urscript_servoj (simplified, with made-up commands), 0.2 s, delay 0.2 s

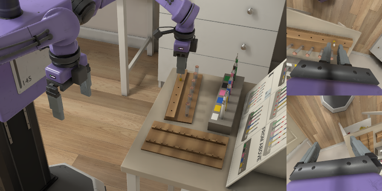R joints 135 43 77 125 94 106 -136, 333 -99 236, 0 0 -100, 0 100 0, 94. L joints 154 92 27 123 -54 -112 86, 395 384 73, 0 0 -100, -30 95 0, 22. Torso joints 645. Base. Camera 874 -639 856, -41 66 -63, 85 52 -1
right: servoj([2.3572, 0.7462, 1.3513, 2.1824, 1.6359, 1.8534, -2.3717])
right: rq_move(0)
left: servoj([2.6921, 1.5972, 0.4639, 2.1426, -0.9464, -1.9532, 1.5004])
left: rq_move(195)
set_torso([0.645])
set_base([0.000, 0.000, 0.0000])

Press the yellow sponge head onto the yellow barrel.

left: servoj([2.6398, 1.5869, 0.4038, 2.1344, -1.0668, -1.8126, 1.4303])
set_base([0.000, 0.000, 0.0001])
